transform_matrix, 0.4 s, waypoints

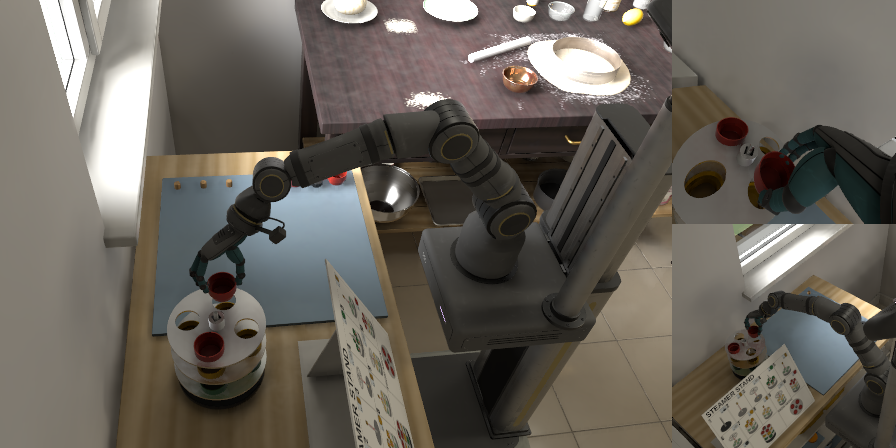R 624 110 216, -4 25 -97, 99 14 -1, 45, tips 13 11 104, 18 69 105, 3 68 105. Base. Camera 588 807 1095, -16 -68 -72, -99 15 8
matrix: -0.135 0.990 -0.043 0.624 0.959 0.142 0.247 0.110 0.250 -0.008 -0.968 0.216; gripper: 0.045; thumb: 0.013 0.011 0.104; index: 0.018 0.069 0.105; middle: 0.003 0.068 0.105
base: 0.000 0.000 0.000

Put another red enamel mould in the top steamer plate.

matrix: -0.137 0.990 -0.035 0.623 0.959 0.142 0.245 0.108 0.248 0.000 -0.969 0.206; gripper: 0.030; thumb: 0.012 0.025 0.102; index: 0.018 0.059 0.104; middle: 0.003 0.063 0.104
